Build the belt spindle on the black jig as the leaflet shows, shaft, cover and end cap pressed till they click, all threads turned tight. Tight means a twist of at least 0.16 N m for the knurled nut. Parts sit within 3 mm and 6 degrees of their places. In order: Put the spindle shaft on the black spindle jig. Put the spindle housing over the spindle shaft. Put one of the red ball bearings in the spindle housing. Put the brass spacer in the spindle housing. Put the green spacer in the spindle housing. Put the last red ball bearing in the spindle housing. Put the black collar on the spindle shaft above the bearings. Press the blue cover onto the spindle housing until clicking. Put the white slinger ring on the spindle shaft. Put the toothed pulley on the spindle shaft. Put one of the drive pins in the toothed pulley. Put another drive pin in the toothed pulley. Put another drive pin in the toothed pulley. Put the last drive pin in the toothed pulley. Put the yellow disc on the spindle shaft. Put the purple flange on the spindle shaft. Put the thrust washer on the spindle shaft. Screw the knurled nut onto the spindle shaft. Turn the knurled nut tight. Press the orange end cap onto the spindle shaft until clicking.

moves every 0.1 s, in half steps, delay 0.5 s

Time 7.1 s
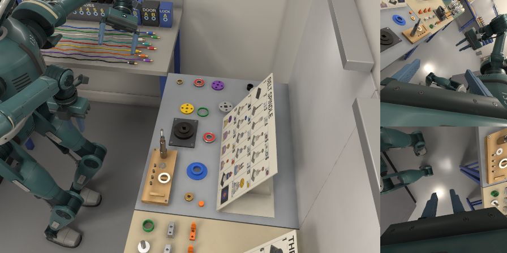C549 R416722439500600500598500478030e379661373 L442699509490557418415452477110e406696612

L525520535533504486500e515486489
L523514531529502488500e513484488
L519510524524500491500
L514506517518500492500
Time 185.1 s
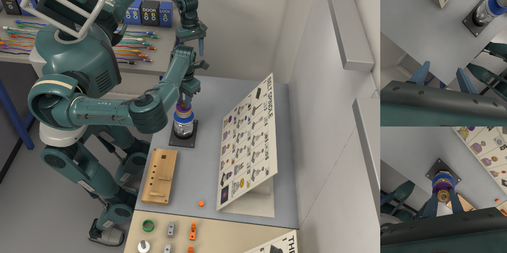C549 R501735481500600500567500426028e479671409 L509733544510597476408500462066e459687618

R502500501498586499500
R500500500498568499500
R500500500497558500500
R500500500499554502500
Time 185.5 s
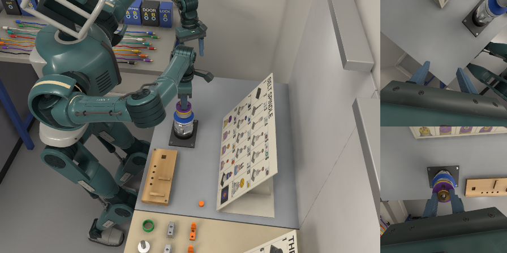C549 R501735481500600501497500400028e478667410 L509733544510597476408500462066e459687618

R500500500500554500500
R502500501500554500500
R500500500497554500500
R500500500500556500500
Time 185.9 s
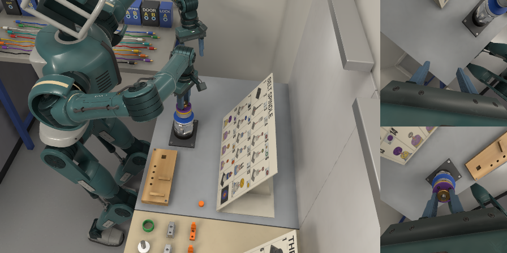C549 R501735481500600501441501419028e477662411 L509733544510597476408500462066e459687618

R500500500500556500500
R501500498500556500500
R501500498500544500500
R500500500500522500500
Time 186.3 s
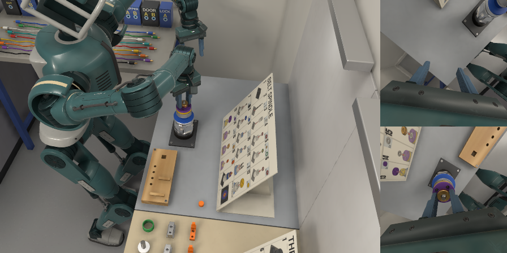C549 R501735481500600500415500448028e476660412 L509733544510597476408500462066e459687618

hold
hold
R502500501500524500500e496488507
R502500501500544500500
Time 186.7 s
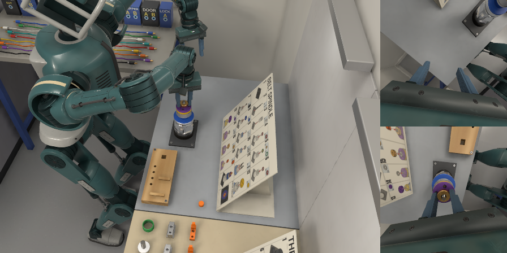C549 R501735481500600500401500484029e475657413 L509733544510597476408500462066e459687618

R500500500500534500500
R500500500500514500500
hold
hold
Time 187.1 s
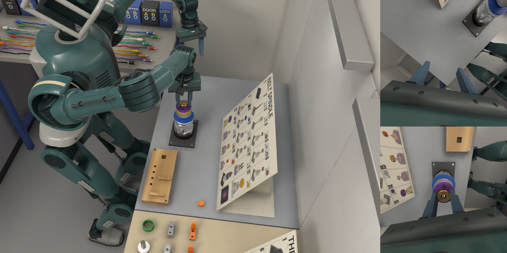C549 R501735481500600500400500491028e474657414 L509733544510597476408500462066e459687618

R501500498499502502512
hold
R500500500
hold
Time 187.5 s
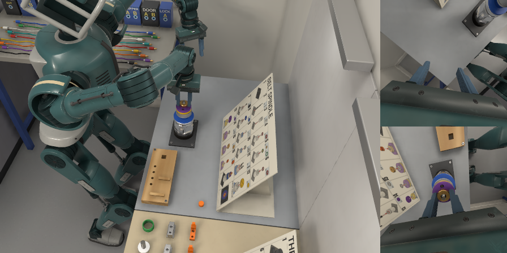C549 R501735481500600500400500510028e474654415 L509733544510597476408500462066e459687618

R499500502500476500500
R500500500500432500500
R500500500502402501500
R500500500502394501500
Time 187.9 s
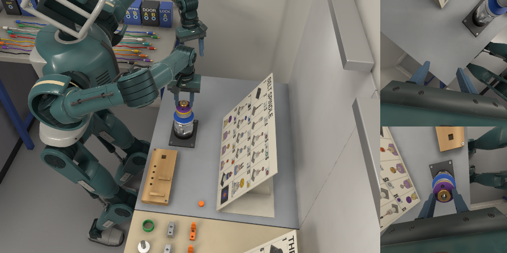C549 R501735481500600500401500511040e474654415 L509733544510597476408500462066e459687618

R500500500500392500500
R500500500501390498500
R500500500502390501500
R500500500500390500500
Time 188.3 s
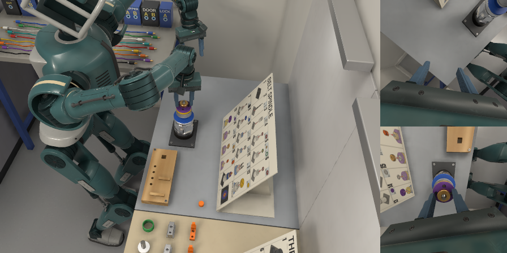C549 R501735481500600500402500479040e474656414 L509733544510597476408500462066e459687618

R500500500500390500500e505518494
R500500500500392500500
R500500500502392501500
R500502500502390501500
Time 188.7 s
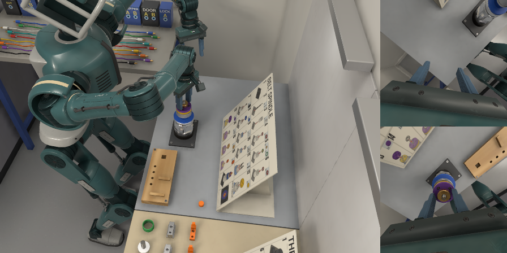C549 R501735481500600500448500415040e477662411 L509733544510597476408500462066e459687618

R500502500500414500500
R500500500500458500500
hold
hold
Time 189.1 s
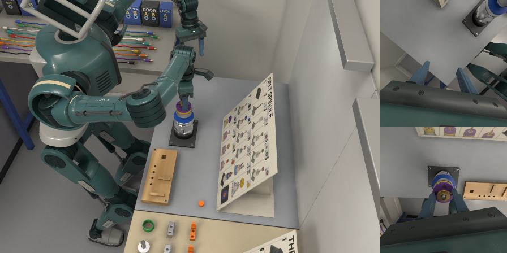C549 R501735481500600500525500403040e478667410 L509733544510597476408500462066e459687618

hold
R497482495501502498500
R492464488501506498500
R485460466505516494500
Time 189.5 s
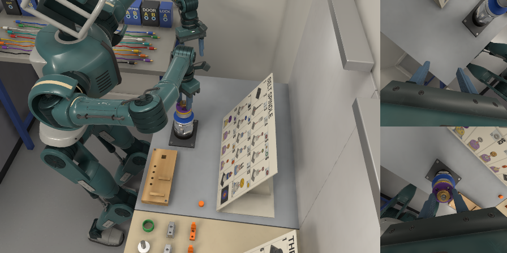C549 R501735481500600500568500427040e479671409 L509733544510597476408500462066e459687618

R478468443508524491500e457476431
R479482426508530488500
R487498420508532488497
R500514418507532485500
R510524416507532485500
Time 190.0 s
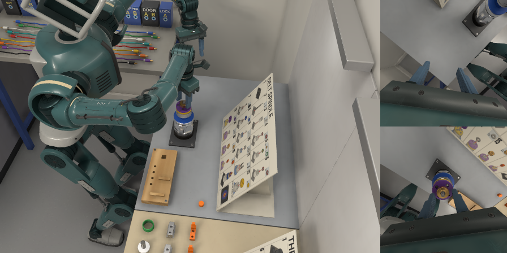C549 R500731480501600501567500425040e478669407 L509733544510597476408500462066e459687618

R514536414505532486500
R520544414505534486500
R524552415503534484500e445534447
R528556416503532484497e449534455
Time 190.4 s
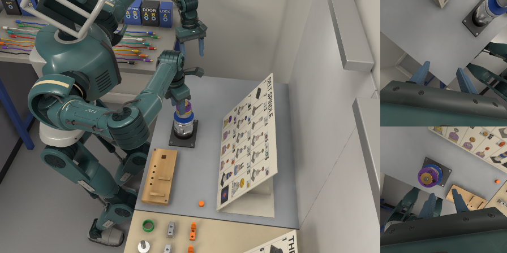C549 R497727465510599506550500413037e468666391 L509733544510597476408500462066e459687618

R530556420502530486500
R531558418500530484500
R531556418499530483500
R531556418498530485497
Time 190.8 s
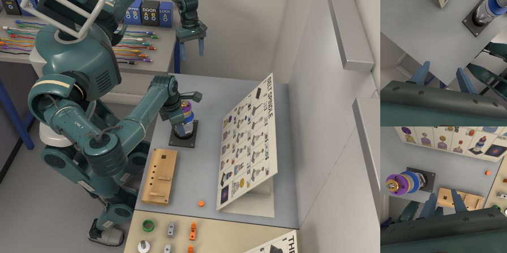C549 R500734447522597507527500404037e455673375 L509733544510597476408500462066e459687618

R534554418498530485500
R535552417498532485500
R532542424498528485500e487514494
R528534431498524487500e488510495
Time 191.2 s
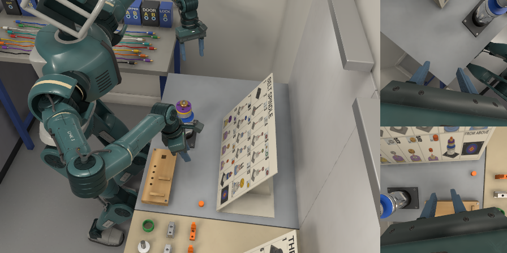C549 R506746429534594502505500400034e445681367 L509733544510597476408500462066e459687618

R518530458498514493500 Le500498500
R507530485e504516501
R503518500498502499500e506510502 Le500494500
hold
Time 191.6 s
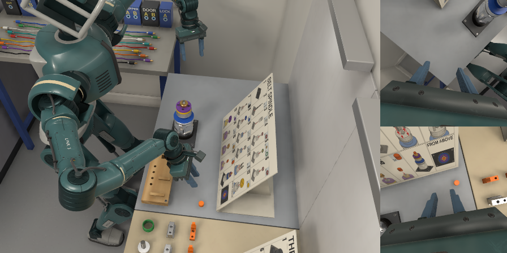C549 R513758411544589492482500402031e439688363 L509733544510597476408500462066e459687618

hold
hold
hold
R504516498
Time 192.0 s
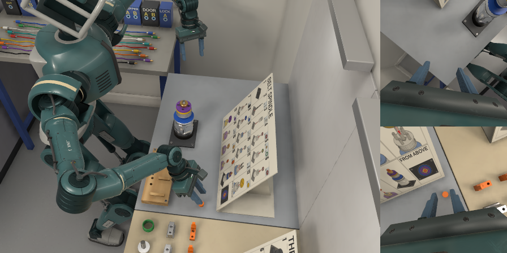C549 R518765402548587486471500404031e439690363 L509733544510597476408500462066e459687618

R510532495
R507536495
R501528498
R499516502
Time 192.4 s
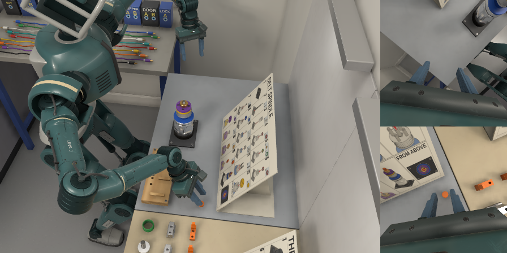C549 R518766402548587485470500405031e439691363 L509733544510597476408500462066e459686618

R499506502
hold
R500500500500500500477
hold
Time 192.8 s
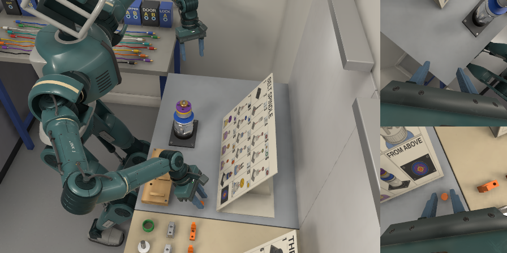C549 R519771401548587485470500405031e441693364 L509733544510597476408500462066e459686618

hold
hold
hold
hold
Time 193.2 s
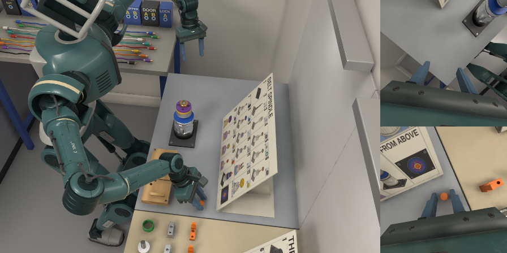C549 R519773401548587485470500405031e441694364 L509733544510597476408500462066e459686618

hold
hold
R499482504500498500500
R497462516500494500500
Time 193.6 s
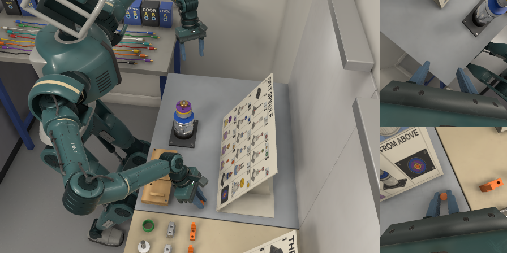C549 R519773401548587485470500405017e441694364 L509733544510597476408500462066e459686618

R493452542500490500500
R489450567500484500500e516478509
R486448586500478500500e527476515
R484446592500476500500e531474519
R482446593502476501500e536474523
R481446595502476501500e539472526
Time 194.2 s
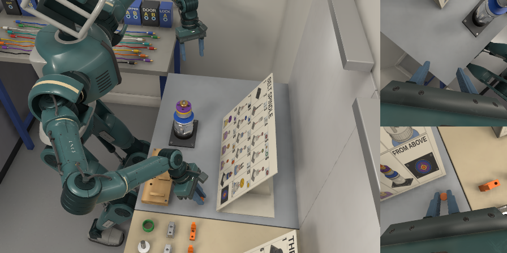C549 R518768404548586486473500404017e441693364 L509733544510597476408500462066e459686618

R480448596500476500500e543474530
R478450595500476500500e543470532
R475448592500476500500e542466537
R474446591500476500500e541464541
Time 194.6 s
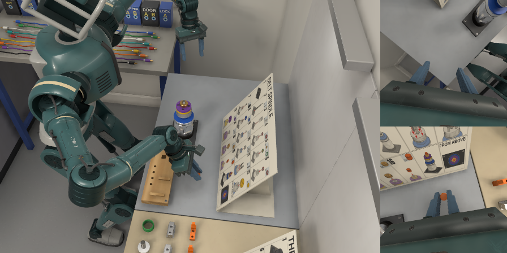C549 R515757422550586494488499401017e445688366 L509733544510597476408500462066e459687618

R474446591502478501500e540462545
R474444591502476501500e537460548
R472442590500476500500e535458551
R472442584500478500500e531460553
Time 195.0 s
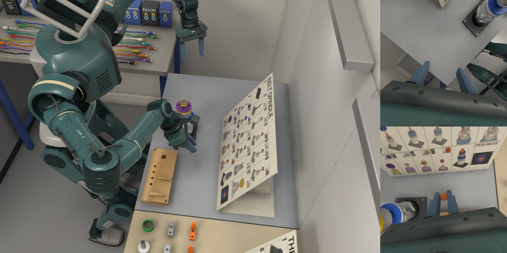C549 R510745443550586503506500400017e454681372 L509733544510597476408500462066e459686618

R474446578500478500500e526464549
R478456568502480501500e520470544
R485486545502488501500
R494512522501494498500
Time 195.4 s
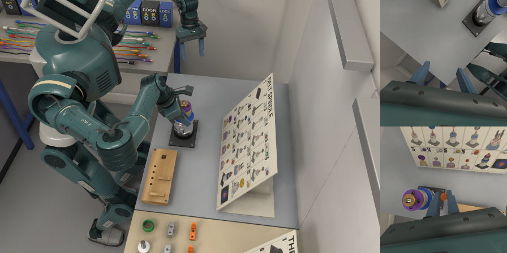C549 R504733462549587511523500403017e463673382 L509733544510597476408500462066e459686618

R498518506
hold
hold
hold
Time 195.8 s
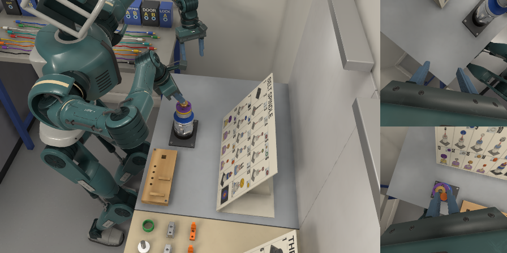C549 R499723478546587518538500407017e468665393 L509733544510597476408500462066e459686618

hold
hold
hold
R510500504
R520502507
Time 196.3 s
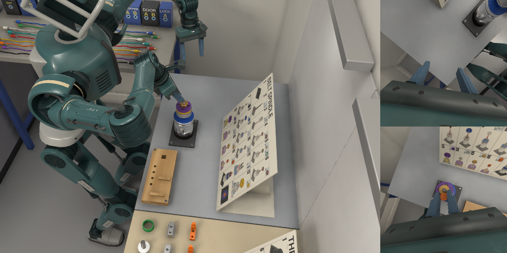C549 R498726480546586519539500408017e470666395 L509733544510597476408500462066e459686618

R520504507
R517504504
R509506502
R502512501
R500516500
R500518500
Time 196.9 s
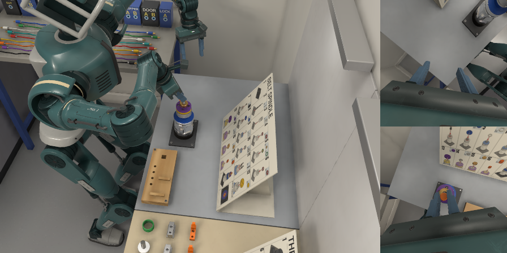C549 R501726481546587519539500408017e471666395 L509733544510597476408500462066e459686618

hold
hold
R500500500
hold
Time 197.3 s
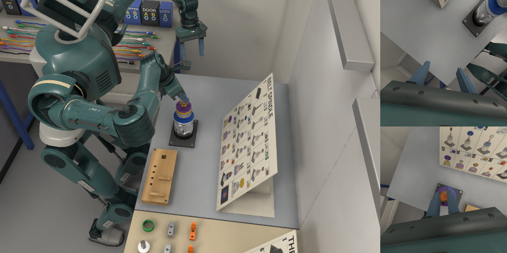C549 R502728481546586519539500408017e472667396 L509733544510597476408500462066e459686618

R500502500
R500506500
R500512500
R500518500
R500522500
R501522498
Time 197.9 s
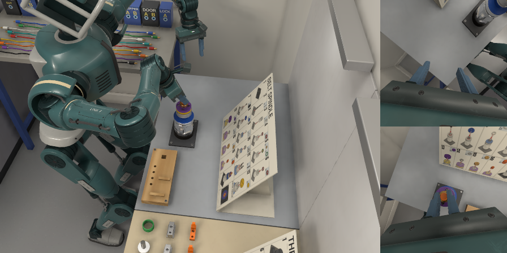C549 R502730481546586519539500408017e472669396 L509733544510597476408500462066e459686618

hold
hold
R501514498
R501506498
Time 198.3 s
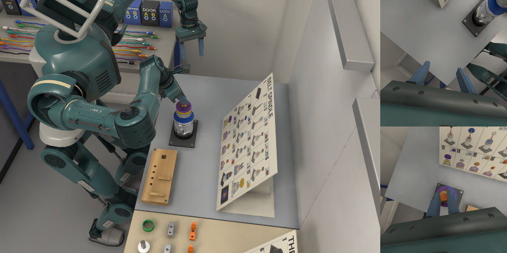C549 R502730481548586520539500408017e473669396 L509733544510597476408500462066e459686618

R501498498
R501494498
R501492498
hold
hold
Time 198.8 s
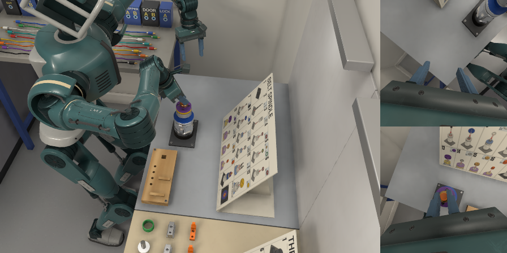C549 R502730481547586520539500408017e473669396 L509733544510597476408500462066e459686618

R501492498500500500511
hold
hold
hold
R497492500e496488502
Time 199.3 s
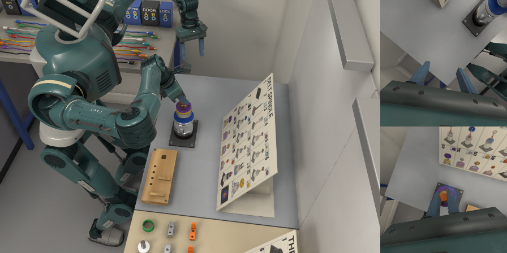C549 R502730481546587519539500408017e473669396 L509733544510597476408500462066e459686618

R491474498
R472460489
R446456477
R430460471
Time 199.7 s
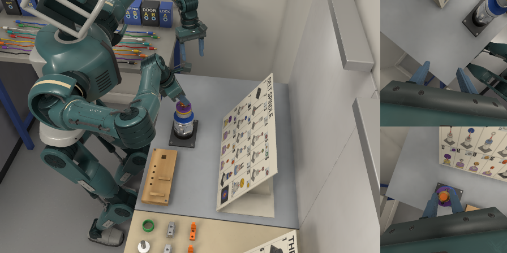C549 R502729481546587520539500408028e472669396 L509733544510597476408500462066e459686618

R426462470
R437468475
R455476479e468478482
R474486488e478484492
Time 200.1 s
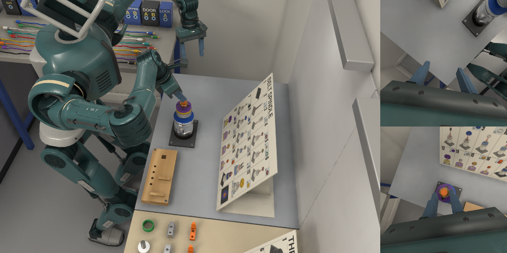C549 R498723479546587519539500408028e470665395 L509733544510597476408500462066e459686618

Re491496495
hold
hold
hold
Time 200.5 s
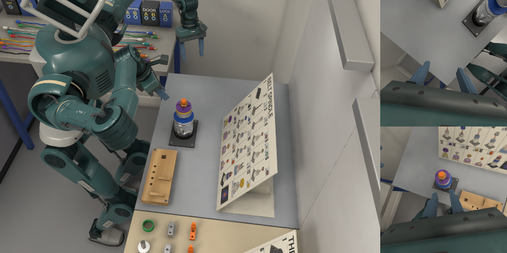C549 R484716474546587520539500408028e462661388 L509733544510597476408500462066e459686618

R499500502
hold
hold
hold
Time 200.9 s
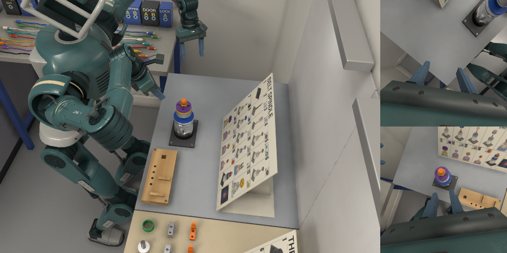C549 R482714472546587520539500408028e460659387 L509733544510597476408500462066e459686618

hold
hold
hold
hold
hold
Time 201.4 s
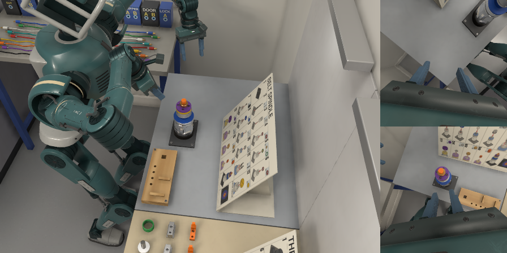C549 R481714473546587519539500408028e460659387 L509733544510597476408500462066e459686618

hold
hold
hold
hold
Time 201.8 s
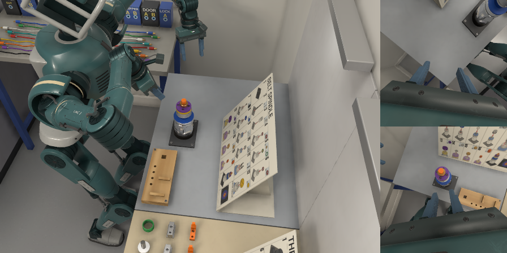C549 R481714473546587519539500408028e460659387 L509733544510597476408500462066e459686618

done
